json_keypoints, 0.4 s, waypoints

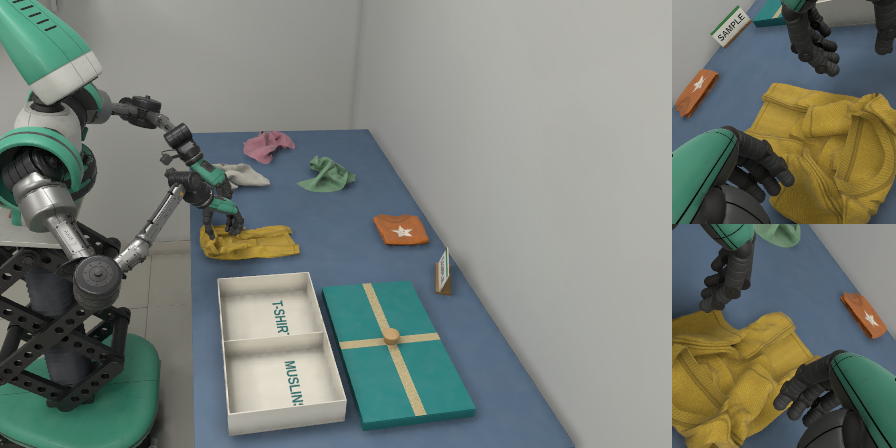R 455 -108 103, 0 0 -100, 85 53 0, 37, tips 15 21 124, 21 73 126, 4 73 125, -12 73 122, -28 75 109. L 435 54 94, 0 0 -100, -88 48 0, 37, tips 15 -21 124, 21 -73 125, 4 -73 125, -12 -74 122, -28 -75 109. Base. Camera 428 -1508 990, 21 83 -52, 98 -20 7
{"right": {"points": [454.0, -108.2, 222.7, 430.3, -123.4, 102.6, 478.9, -92.9, 102.8], "thumb": [14.9, 20.6, 124.3], "index": [21.3, 73.3, 125.7], "middle": [4.0, 72.8, 125.1], "ring": [-12.5, 73.5, 121.7], "little": [-28.0, 75.0, 108.9]}, "left": {"points": [435.6, 53.8, 214.5, 410.3, 67.6, 94.5, 460.6, 40.2, 94.4], "thumb": [14.8, -20.6, 124.1], "index": [21.2, -72.8, 125.2], "middle": [4.1, -73.1, 125.1], "ring": [-12.4, -73.6, 121.6], "little": [-27.7, -75.5, 109.2]}, "base": [0.0, 0.0, 0.000]}

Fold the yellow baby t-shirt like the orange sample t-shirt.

{"right": {"points": [447.5, -100.1, 207.1, 422.2, -113.0, 87.0, 473.6, -87.5, 87.1], "thumb": [15.0, 20.4, 124.3], "index": [21.3, 73.4, 125.7], "middle": [4.1, 72.8, 125.0], "ring": [-12.4, 73.5, 121.7], "little": [-28.0, 75.2, 108.9]}, "left": {"points": [415.9, 45.5, 198.1, 388.5, 53.3, 78.1, 443.3, 37.4, 78.1], "thumb": [15.0, -20.4, 124.1], "index": [21.2, -72.8, 125.1], "middle": [4.1, -73.5, 125.1], "ring": [-12.4, -73.1, 121.6], "little": [-27.7, -75.6, 109.2]}, "base": [-0.1, 0.0, 0.000]}
